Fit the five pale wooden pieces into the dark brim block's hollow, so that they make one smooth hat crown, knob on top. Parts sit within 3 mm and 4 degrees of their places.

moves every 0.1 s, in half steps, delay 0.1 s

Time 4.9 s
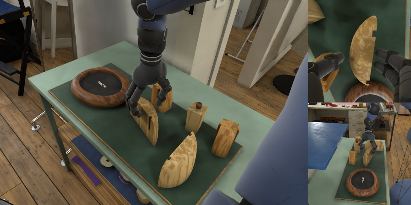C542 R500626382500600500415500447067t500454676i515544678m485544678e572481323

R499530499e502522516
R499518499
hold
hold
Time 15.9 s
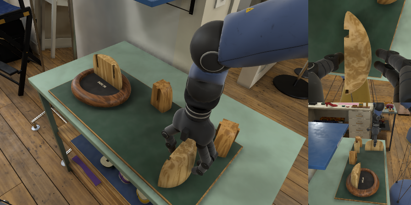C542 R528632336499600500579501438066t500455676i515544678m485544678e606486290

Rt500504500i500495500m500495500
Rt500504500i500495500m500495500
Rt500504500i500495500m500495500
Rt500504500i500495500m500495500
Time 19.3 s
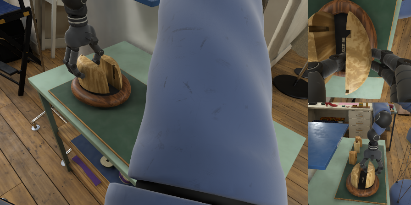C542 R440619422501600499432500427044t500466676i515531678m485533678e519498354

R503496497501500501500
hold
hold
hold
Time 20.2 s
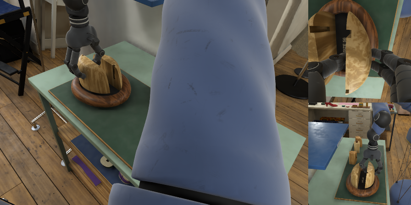C542 R441619422500600500432500427044t500466676i515531678m485533678e520499354

R503496497497498503500
R504500499494496509500
R504506499496496507500
R500512497
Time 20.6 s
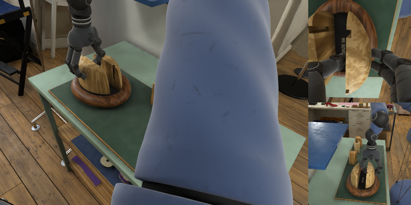C542 R442620422496600497434495425044t500466676i515531678m485533678e523500354

R494514494
R494512494
R497508494
R499506496
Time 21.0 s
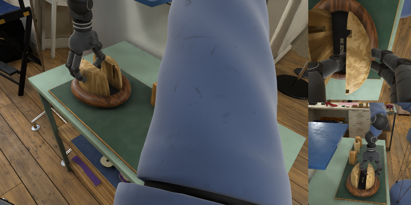C542 R441623422496600497434495425044t500466676i515531678m485533678e523502355

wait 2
R499502496t500517495i500487497m500487497
R499500496t500506499i500496499m500495499
R499498496t500499500i500501500m500501500
R499494496t500498500i500502500m500502500
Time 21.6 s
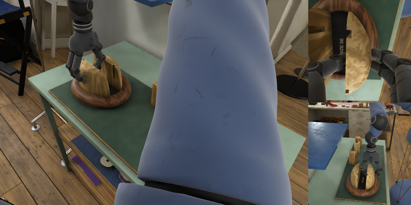C542 R441624422496600497434495425044t500465676i515531678m485533678e524503355

R497476497t500498500i500504500m500504500e493486496
R499452496t500497500i500505500m500505500e494472489
R507436493t500488500i500513500m500512500e503464483
R521434487t500481499i500517500m500516500
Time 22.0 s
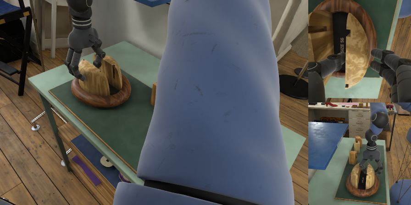C542 R441619422496600497434495425052t500461676i515535678m485536678e523499354

R546448475t500485500
R575468464499496499500t500494500
R600486449499494499500
R615496442500492500500i500502500e608480455
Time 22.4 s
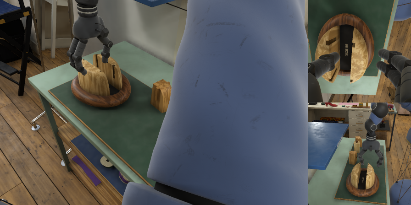C542 R451608417497600497435496424084t500445676i515551678m485551678e533492348

R620498441500492500500t500501500e608480449
R618496439499492499500e604484445
R617496438499492499500e601488442
R618498439500492497500e598490437
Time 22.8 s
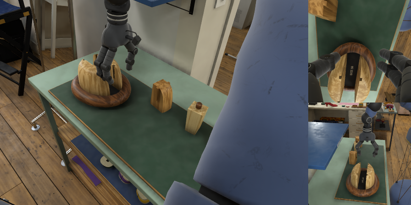C542 R476608404497600498440497420084t500446676i515552678m485552678e557487336

R618498439500492497500e594490433
R618498439499492499500e590492428
R617498441499492499500e584494426
R618498439500492497500
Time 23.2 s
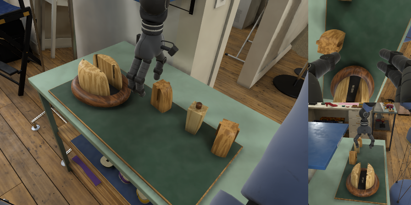C542 R503608391497600499445498417084t500446676i515552678m485552678e579484320

R618496439500492497500
R617496441500492497500e576500414
R617498441499494496500e568500413
R617496441499494496500e566504407
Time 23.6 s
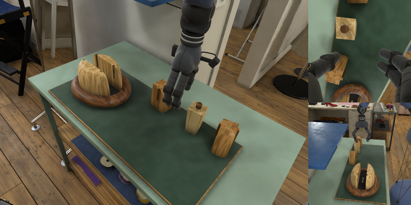C542 R529608377498600500450499413084t500446676i515552678m485552678e597484300

R615498439499492499500e566510405
R613498442499492499500e561512406
R596508451e549518425
R569520464500498497500e536524449
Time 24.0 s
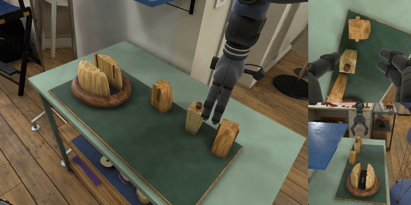C542 R555608365499600500455499411084t500446676i515552678m485552678e612485279

R539530480e524524479
R517536491e513522501
R503524497
hold
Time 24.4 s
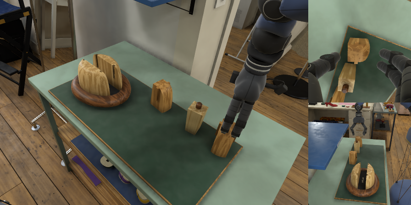C542 R565615359499600500456500410084t500446676i515552678m485552678e617490272

hold
hold
hold
hold
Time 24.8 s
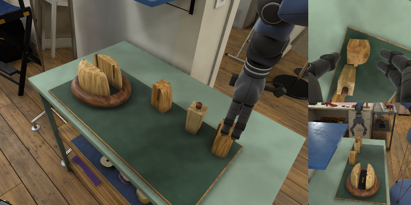C542 R566616359500600500456500410084t500446676i515552678m485552678e617490272

R496498501
R493498501
hold
hold
hold
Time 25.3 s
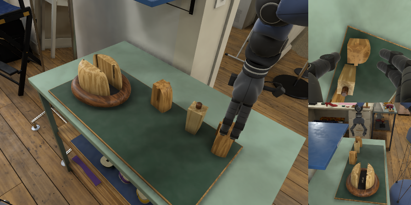C542 R565616359500600500456500410084t500446676i515552678m485552678e617490273

R497512500
R496528501
R496536501
R496536501
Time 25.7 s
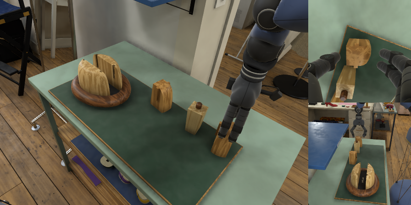C542 R565620360500600500456500410084t500446676i515552678m485552678e618492274

R496538499
R497536497e517542508
R497534497e526556505
R499532499
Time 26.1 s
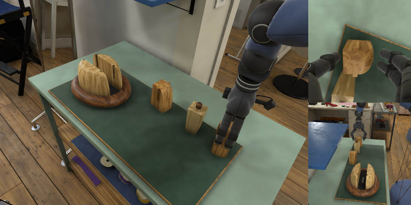C542 R564629360500600500456500410084t500446676i515552678m485552678e619498277

R497520500
hold
hold
hold
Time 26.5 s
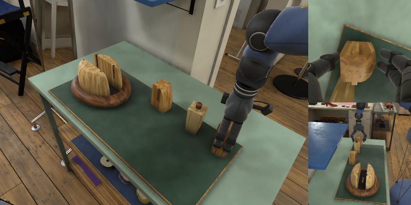C542 R565633360500600500456500410084t500446676i515552678m485552678e622504279

hold
hold
Rt500505500i500495500m500495500
hold
Rt500505500i500495500m500495500
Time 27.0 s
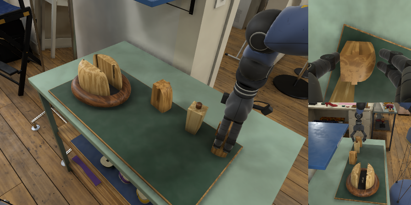C542 R565633360500600500456500410080t500448676i515550678m485550678e622504279

Rt500505500i500495500m500495500
Rt500505500i500495500m500495500
Rt500505500i500495500m500495500
Rt500505500i500495500m500495500
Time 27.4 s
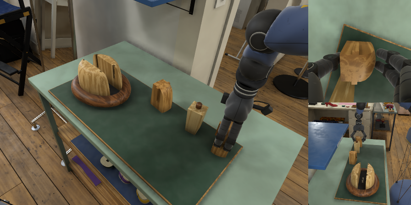C542 R565633360500600500456500410068t500454676i515545678m485544678e622504279

Rt500499500i500495500m500495500
Rt500499500i500495500m500499500
Rt500504500i500498500m500497500
Rt500515498i500493499m500492499
Rt500523495i500486497m500485497
R497484500t500525494i500483496m500483496
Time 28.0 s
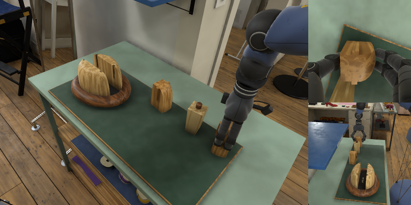C542 R565632360500600500456500410063t500456677i515541678m485541678e622504279

R497464500t500525494i500481496m500481496
R497432500t500524494
R497398497e491454466
R497378500e485442463
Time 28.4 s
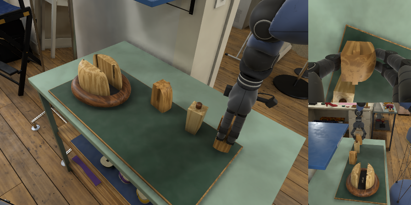C542 R565626360500600500456500410060t500458676i515540678m485540678e621500276

R497376500e484442465
R486392506500498500500e479450479
R470418513500494500500e475460500
R445448525497486500500e468468533
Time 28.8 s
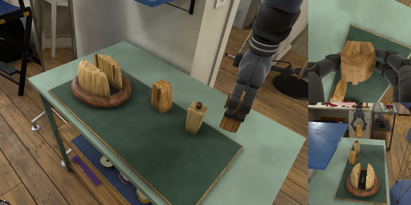C542 R563599360500600501457501410060t500458676i515540678m485540678e617488269

R416472540499474499500e457472564
R392488551500464500500e446478584
R380494556500458500500e436480591
R376496558500454500500e430484594
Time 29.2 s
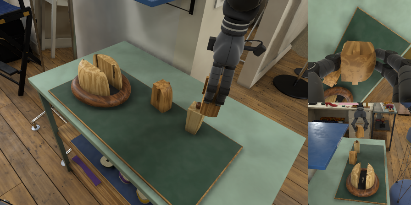C542 R544594370500600500477500403060t500458676i515540678m485540678e607480281

R375496559501454501500e426488593
R378496562501454501500e422490588
R379496563501454501500e416492586
R380496565501454501500e410494583
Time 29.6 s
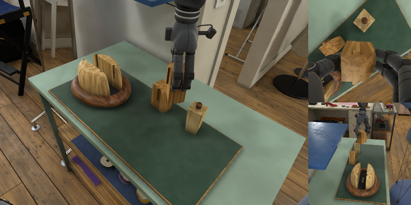C542 R518594383500600499512499401060t500458676i515540678m485540678e589476302

R383496568501454501500e406496579
R383498570501454501500e402498575
R383498573503454500500e397500570
R385496575503454500500e393502566
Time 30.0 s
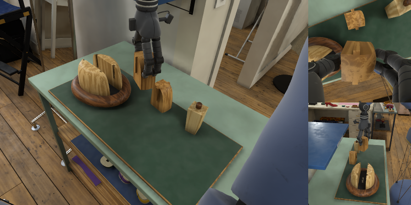C542 R493594399500600499545499411060t500458676i515540678m485540678e567474320

R386494573501456501500e392504559
R395496570503462503500e394506551
R407498563504472501500
R430502549503484500500
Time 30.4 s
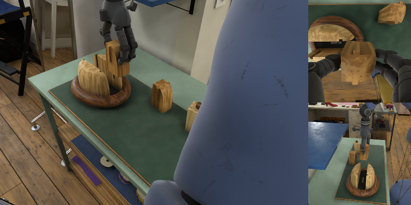C542 R472594413500600499568499427060t500458676i515540678m485540678e542474334

R456506533
R479506519
hold
R500498497
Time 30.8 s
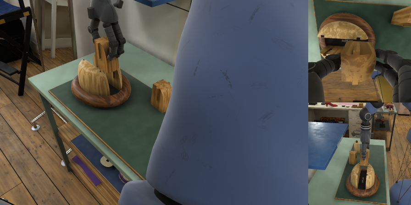C542 R461596421500600500573499432060t500458676i515540678m485540678e530477339

hold
R499496499501500501500
hold
hold
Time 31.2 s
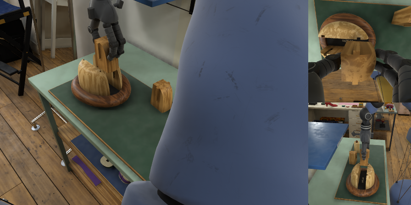C542 R461596421500600501573501432060t500458676i515540678m485540678e531477339

hold
hold
R500498494
hold
R500496497
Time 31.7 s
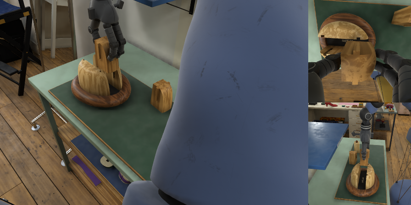C542 R461596421500600501573501432060t500458676i515540678m485540678e531477339

hold
hold
R499498499
R499502499500500497500
R499506499
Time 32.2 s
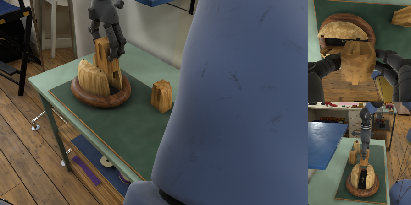C542 R462596421500600501573501432060t500458676i515540678m485540678e532477339

R497508500499500499500
R499508499
R499508499
R497506497
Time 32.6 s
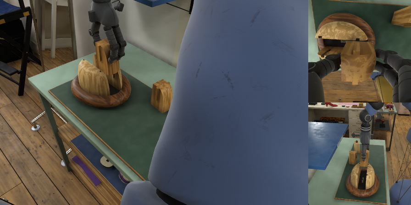C542 R462599421501600500573499432060t500458676i515540678m485540678e530478340

R497502497
hold
hold
R499514499
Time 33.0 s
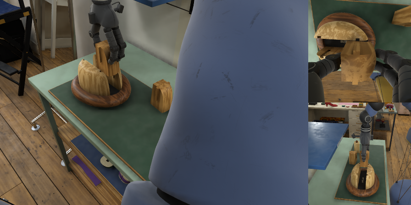C542 R462600421501600500573499432060t500458676i515540678m485540678e531479341

R499532499
R497542500
R499544501
R499546499
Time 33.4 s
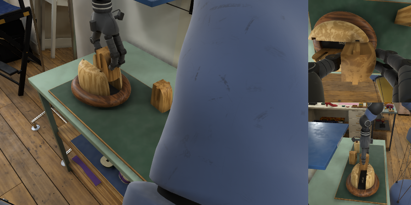C542 R462607421501600500573499432060t500458676i515540678m485540678e531482343

R499546499
R499546499
R500544497
R500536497
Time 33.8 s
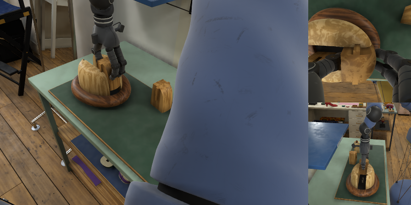C542 R462617421501600500573499432060t500458676i515540678m485540678e532489347

R497530497
R497520497
R497514497
R499506499
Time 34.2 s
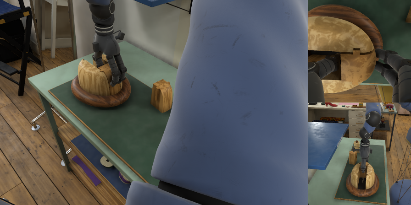C542 R462625421501600500573499432060t500458676i515540678m485540678e532493349

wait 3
Rt500512498i500490498m500490498
Rt500499500i500499500m500499500
R499496499t500499500i500501500m500501500
R499492499t500498500i500503500m500503500
R499474499t500497500i500504500m500504500
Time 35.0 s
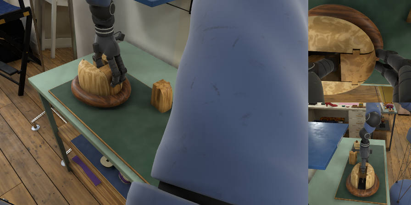C542 R462625421501600500573499432064t500455676i515542678m485542678e532494349

R499454499t500493500i500508500m500508500e493472487
R500434497t500491500i500509500m500509500
R506422494
R527434487500502500500i500504500
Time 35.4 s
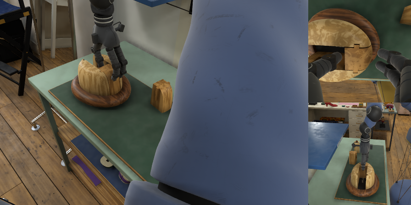C542 R462614421501600500573500432079t500448676i515550678m485550678e532488346

R549456478t500499500
R579478471500504500500
R604490465499506501500
R620498466499508501500
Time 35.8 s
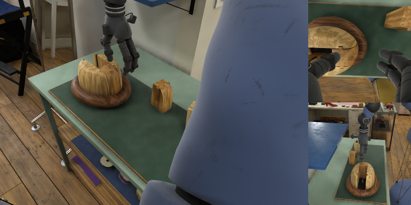C542 R475606416500600501572500430083t500446676i515552678m485552678e542481339

R623498472499508499500e586494455
R620498480499506499500e573494457
R613502488499506499500e568502463
R590518493e554514477
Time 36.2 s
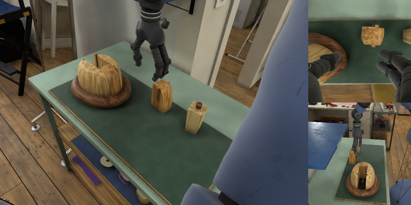C542 R502606410500600501568501427084t500446676i515552678m485552678e562479328

R565532497499504499500e538522493
R534540500e520526505
R511538500
R499522499
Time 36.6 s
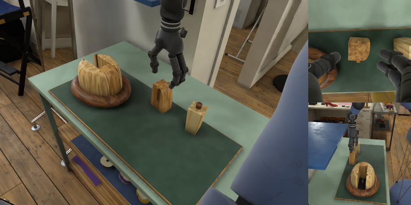C542 R515614410499600500566500425084t500446676i515552678m485552678e571483325

hold
R497498497
hold
hold
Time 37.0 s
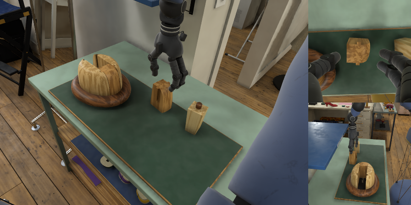C542 R515616410500600500566500425084t500446676i515552678m485552678e571484326

hold
R496498501
hold
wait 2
R496512499
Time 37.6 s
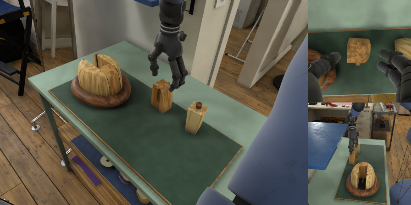C542 R515616410500600500566500425084t500446676i515552678m485552678e571485326

R494528500
R496538501
R497538500501500501500
R497536497
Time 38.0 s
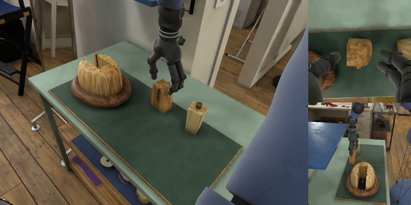C542 R514621410500600500566500425084t500446676i515552678m485552678e571488329

R497536497
R496536499
R497532500
R499518499
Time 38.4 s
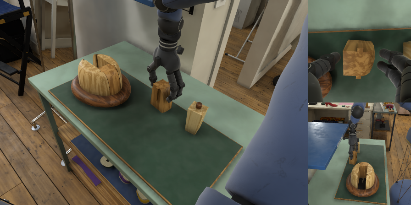C542 R514630410499600500566501425084t500446676i515552678m485552678e573493331

R499504499
hold
hold
hold
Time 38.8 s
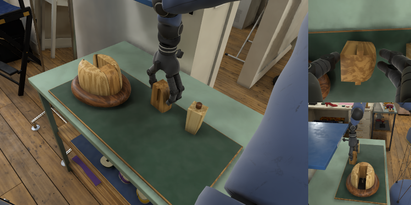C542 R514633410499600500566501425084t500446676i515552678m485552678e573495332

Rt500504500i500496500m500496500
Rt500505500i500495500m500495500
Rt500505500i500495500m500495500
Rt500505500i500495500m500495500
Rt500505500i500495500m500495500
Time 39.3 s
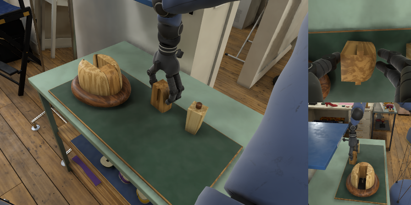C542 R514632410499600500566501425075t500450676i515548678m485548678e573495332

Rt500505500i500495500m500495500
Rt500505500i500495500m500495500
Rt500505500i500495500m500495500
Rt500501500i500499500m500499500
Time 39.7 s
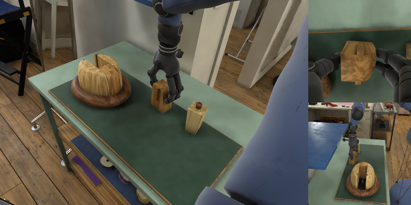C542 R514632410499600500566501425065t500455677i515543678m485543678e573495332

Rt500508499i500494499m500494499
Rt500517497i500487498m500487498
Rt500524494i500482496m500482496
R496494499
R494474497t500524494i500481496m500481496e493484496
R491448492
R481414482
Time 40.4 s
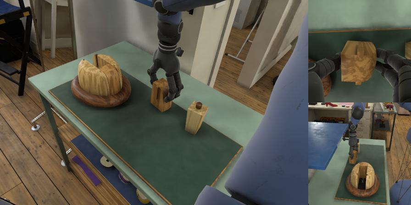C542 R514629410499600501566501425061t500458676i515541678m485541678e572493331

R473390473500502500500
R467380473500512500500
R462384479499526499500e480446472
R453406491497550500500e474464489
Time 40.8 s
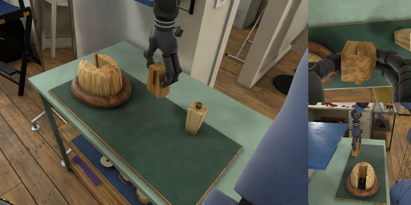C542 R508607405499600501561502421061t500458676i515541678m485541678e572481323

R446434503499570501500e475488509
R442456510500578500500
R436466513499580499500
R431478516499580499500
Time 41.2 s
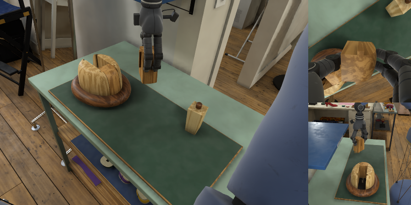C542 R497593406500600501514501401061t500458676i515541678m485541678e567476323

R429486521500578500500e457518539
R430492523500578500500e442500530
R431494525500578500500e441504532
R431496528500578500500e444510535
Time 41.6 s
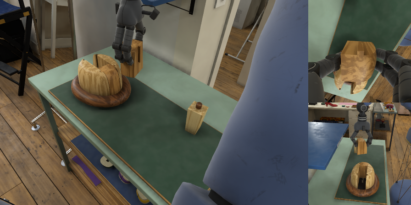C542 R483591411500600500456500410061t500458676i515541678m485541678e556478331

R435498532503578500500e439506530
R437498533503578500500e440514533
R437496533500580500500e438514532
R438496537501578501500e434512530
